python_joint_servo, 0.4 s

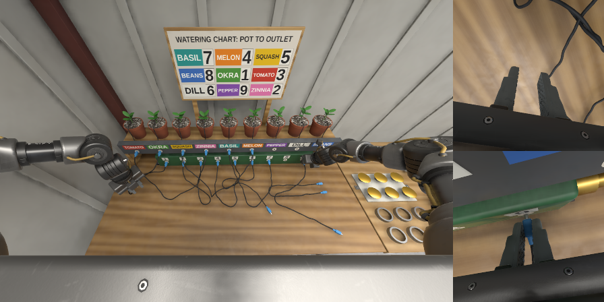R joints 72 46 -121 70 -21 -10 -64, 611 -449 57, 45 1 -89, 3 -100 0, 12. L joints 83 57 -116 112 -62 -21 13, 412 409 134, 7 8 -99, 78 -63 1, 27. Torso joints 911. Base. Head 0 52. Camera 116 2 780, 62 0 -78, 0 -100 0
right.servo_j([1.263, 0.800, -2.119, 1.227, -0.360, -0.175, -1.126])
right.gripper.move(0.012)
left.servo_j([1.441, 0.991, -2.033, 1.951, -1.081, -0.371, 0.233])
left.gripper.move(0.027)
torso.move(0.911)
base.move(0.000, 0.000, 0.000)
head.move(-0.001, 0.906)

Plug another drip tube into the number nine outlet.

right.servo_j([1.245, 0.755, -2.107, 1.133, -0.332, -0.147, -1.131])
right.gripper.move(0.000)
left.servo_j([1.440, 0.981, -2.031, 1.931, -1.083, -0.357, 0.226])
base.move(0.000, 0.000, 0.001)
